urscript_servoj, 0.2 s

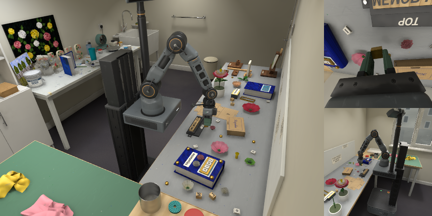R joints -13 25 128 -24 28 28, 411 41 905, 5 -18 -98, -9 98 -19, 25. Torso joints 541. Base. Camera 653 -1017 1677, -39 76 -53, 90 43 -5
servoj([-0.2186, 0.4363, 2.2365, -0.4162, 0.4923, 0.4941])
rq_move(187)
set_torso([0.541])
set_base([0.000, 0.000, 0.0000])

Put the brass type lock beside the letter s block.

servoj([-0.3178, 0.4103, 2.2889, -0.4672, 0.4658, 0.3000])
rq_move(255)
set_base([0.000, 0.000, -0.0003])
